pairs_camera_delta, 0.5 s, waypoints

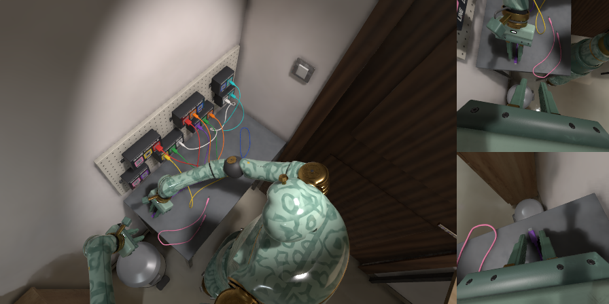R -344 282 1252, -45 68 58, -68 -68 27, 26. L -351 322 1047, 27 10 96, 69 68 -26, 26. Base. Camera 2103, 11 -45 -89

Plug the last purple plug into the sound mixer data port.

R: position x=-2 y=+7 z=+14 rotation rx=+0.1 ry=+0.0 rz=+0.2 | L: position x=+0 y=+0 z=+0
